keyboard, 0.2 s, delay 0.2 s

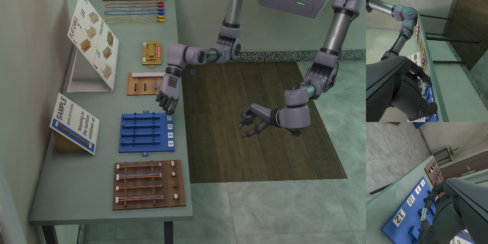R -64 1091 1432, -43 89 -13, 15 -8 -99, 12, tips 15 27 109, 22 63 109, 5 44 67, -12 41 60, -27 38 54. L 215 1061 1289, -74 67 -6, 20 13 -97, 19, tips 15 -23 124, 23 -70 126, 5 -44 74, -11 -40 66, -27 -37 59. Base. Camera 1146, 0 62 78, 100 -1 0

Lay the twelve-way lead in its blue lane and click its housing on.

R> d4 r1 s9 i2 e1 l8 x12
